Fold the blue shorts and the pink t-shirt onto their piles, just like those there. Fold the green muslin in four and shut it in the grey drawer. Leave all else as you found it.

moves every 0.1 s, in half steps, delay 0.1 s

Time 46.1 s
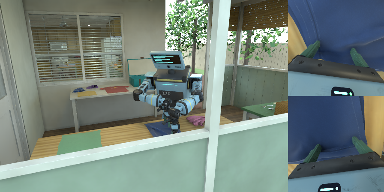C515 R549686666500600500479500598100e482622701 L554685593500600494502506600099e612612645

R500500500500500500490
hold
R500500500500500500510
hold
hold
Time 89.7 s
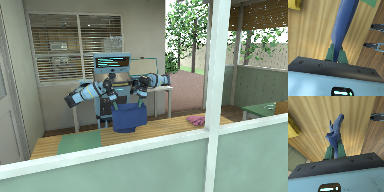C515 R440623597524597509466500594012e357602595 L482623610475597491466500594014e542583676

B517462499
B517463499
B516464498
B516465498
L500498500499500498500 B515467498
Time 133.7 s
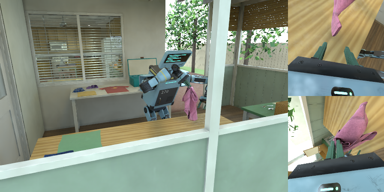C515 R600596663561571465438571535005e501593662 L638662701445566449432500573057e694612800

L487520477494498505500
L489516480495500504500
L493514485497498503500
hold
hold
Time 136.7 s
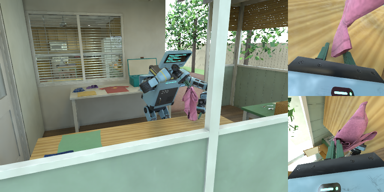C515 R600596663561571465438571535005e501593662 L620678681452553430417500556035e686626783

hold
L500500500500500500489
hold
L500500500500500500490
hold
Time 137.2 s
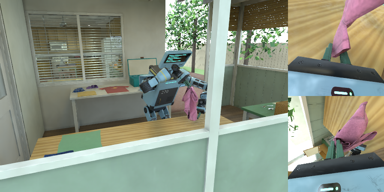C515 R600596663561571465438571535005e501593662 L620678681452553430417500556014e686626783

hold
hold
L500500500500500500493
L500500500500500500493
L500500500500500500495
hold
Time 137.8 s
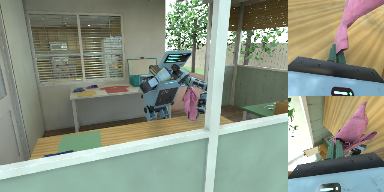C515 R600596663561571465438571535005e501593662 L620678681452553430417500556004e686626783

hold
hold
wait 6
R493502498500498497500 L506488501
R483506496500494497500 L514474501500502500500
R475508492499490498500 L520464502500504500500
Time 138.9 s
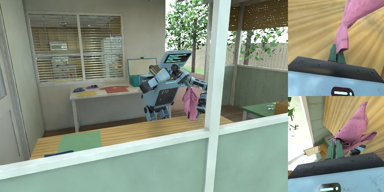C515 R598596662563570466439571534005e499594662 L622675681452553430417500556003e687623783

R473508489499488498500 L524460504498506501500
R470510488500488497500 L525456505498506501500
R464512488500486497500 L529450504498504501500
R463512486500486497500 L529446504498506501500
R463512486499484496500 L528444506498506501500
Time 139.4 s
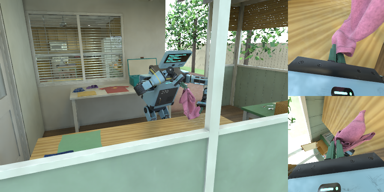C515 R589599659568568474437573525005e486600663 L630662682448551431420500560003e691610786

R464514488499484496500e441514517 L528442506498506501500
R463516486499484496500 L528440503498506501500
R464516488499486498500 L524440501
R468518490500486497500 L521442501500504500500
R474516490499486496500 L517440496
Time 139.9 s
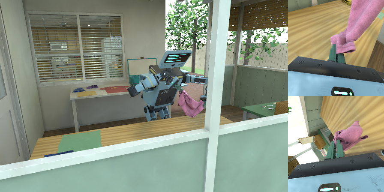C515 R580604656573566483436575515005e471604668 L637645683445551433423500564003e692608792

R477516491499488496500 L511446494e503478503
R481518492499490496500 L505444491e502472499
R482522494499492496500 L502444490e499470493
R483524496499492496500 L498440488502500499500
R485528494499490496500 L494438487
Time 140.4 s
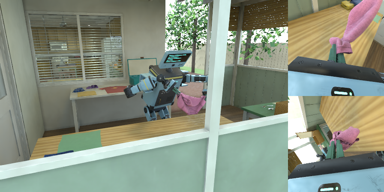C515 R574609654577562490438578508005e463607673 L638630681445551434423500564003e692601791

R485530494501490494500 L492438484503498497500
R486532496501492494500 L493436482505498496500
R486534496501492494500 L490434482505498496500e487452475
R486536496501492494500 L489432480505496496500
R488538495501492494500 L486434480506496495500
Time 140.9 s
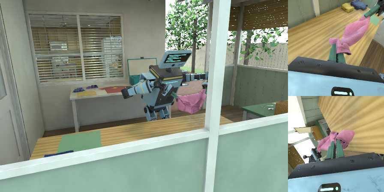C515 R570618652581558496442581503005e456610677 L636612676448555435422500562003e689589785

R489538496501492494500 L486436480506498495500
R490536498501492494500 L489436480505498496500
R489536496499492496500 L488438482505496496500e477456475
R490536498499494496500 L488438482506496495500e473452473
R490534498501494494500 L486442483506496495500e471454474
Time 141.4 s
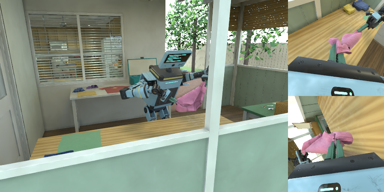C515 R568629651584554502446584499005e452613681 L632594670453561437420500560003e683578777

R490530498501494494500 L486448483505496496500
R492528496499494496500 L489454483505498496500
R493526498500496497500 L491456486505498496500
R493524498500496497500 L493460488503498497500
R494520499500496497500 L494466489503498497500
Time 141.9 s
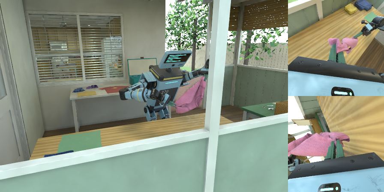C515 R565636650586551506449586497005e450615683 L629582666456566439419500558003e676569770

R496514498 L496476493
R496508498500498500500 L497484497
hold
R500502500
hold
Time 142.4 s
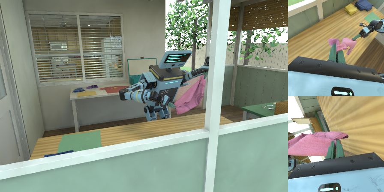C515 R565638650586550508450587496005e450615683 L628578665457567439418500558003e674567769

hold
hold
hold
hold
hold
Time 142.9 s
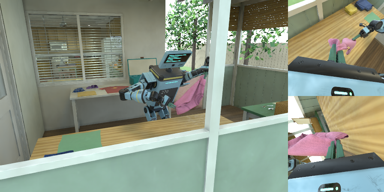C515 R565638650586550508450587496005e450615683 L628578665457567439418500558003e674567769

hold
hold
hold
hold
hold
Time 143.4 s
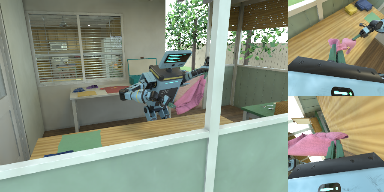C515 R565638650586550508450587496005e450615683 L628578665457567439418500558003e674567769

hold
hold
hold
hold
R504500502
R511500504
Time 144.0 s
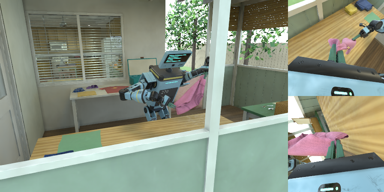C515 R565638650586550508450587496005e451616683 L628578665457567439418500558003e674567769

R516500507
R516500507
R514500504
R511502504500500500511e508496494
hold
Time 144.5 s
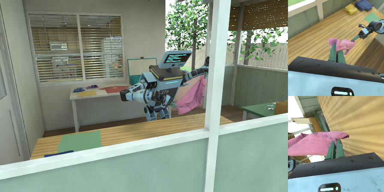C515 R570638652586550508450587496010e453616681 L628578665457567439418500558003e674567769

hold
hold
R500498500499500498517 L499500498
L499498498
R500500500500500500520 L496496498
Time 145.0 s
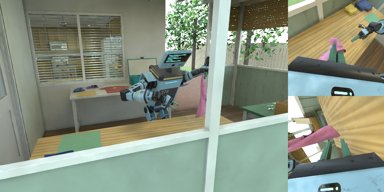C515 R570638652586550507450587496033e453616681 L628578665457567439418500558003e674567769

L494494499
R498498501500500500506 L493492498
R489494499499500496500 L489488496
R476490496501500492504 L486480496
R462486495503500485500 L481472495e481478492
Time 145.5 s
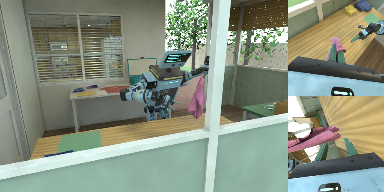C515 R567637651588547508453588496057e450615683 L626575664457567439418500558003e672566767

R452482492502500480503 L478466492
R455484493502500483500 L479470494
R467486494501500486500 L485478494
R482492497501500492500 L492488496
L499496498
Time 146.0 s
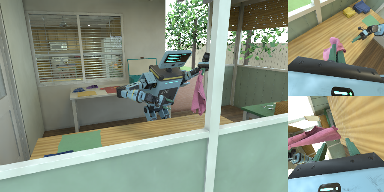C515 R557633650594534508466594497060e443610690 L621569663457567439418500558003e667561765

R500500500
hold
hold
hold
hold
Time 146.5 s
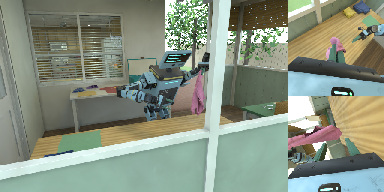C515 R557633650594534508466594497060e443610690 L621568663457567439418500558003e667562765

hold
hold
hold
hold
hold
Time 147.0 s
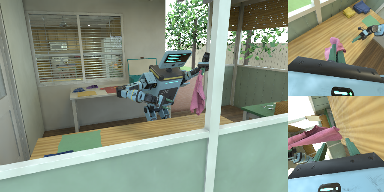C515 R557633650594534508466594497060e443610690 L621569663457567439418500558003e667562765

hold
hold
hold
hold
hold
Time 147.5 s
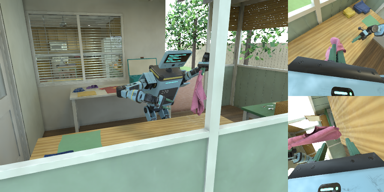C515 R557633650594534508466594497060e443610690 L621569663457567439418500558003e667562765

hold
hold
hold
hold
hold
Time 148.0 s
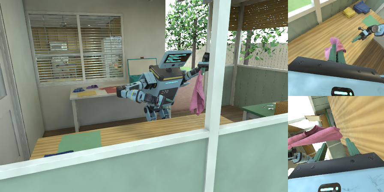C515 R557633650594534508466594497060e443610690 L621569663457567439418500558003e667562765

hold
hold
hold
hold
hold
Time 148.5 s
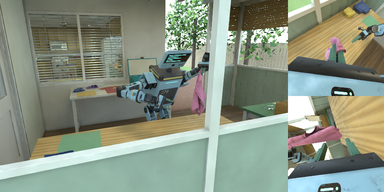C515 R557633650594534508466594497060e443610690 L621569663457567439418500558003e667562765

hold
hold
hold
hold
hold
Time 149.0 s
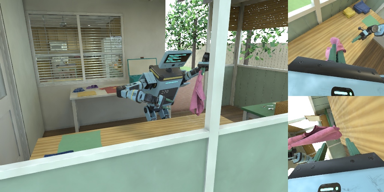C515 R557633650594534508466594497060e443610690 L621569663457567439418500558003e667562765

hold
hold
hold
hold
hold
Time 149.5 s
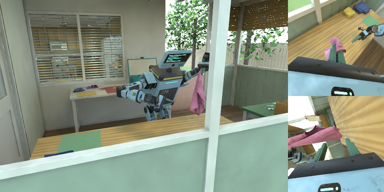C515 R557633650594534508466594497060e443610690 L621569663457567439418500558003e667562765

hold
hold
hold
hold
hold
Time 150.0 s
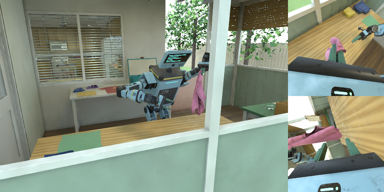C515 R557633650594534508466594497060e443610690 L621569663457567439418500558003e667562765

hold
hold
hold
hold
hold
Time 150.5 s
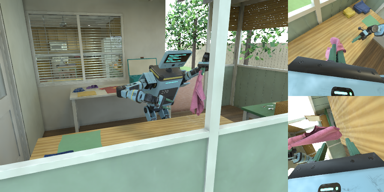C515 R557633650594534508466594497060e443610690 L621569663457567439418500558003e667562765

hold
hold
hold
hold
hold
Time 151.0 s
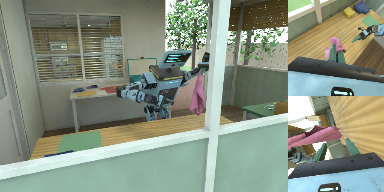C515 R557633650594534508466594497060e443610690 L621569663457567439418500558003e667562765

hold
hold
hold
hold
hold
